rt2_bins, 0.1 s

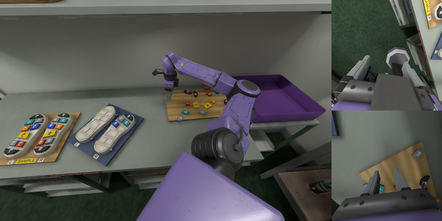R 401 -523 933, 0 0 -100, 41 -91 0, 39. L 484 332 1131, 0 0 -100, 0 -100 0, 94. Base. Head -54 48. Camera 96 -64 1417, 39 -54 -75, -81 -59 0

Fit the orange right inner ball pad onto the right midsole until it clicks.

0 123 116 128 128 128 100 148 128 128 128 128 128 128 0 128 128 128 128 128
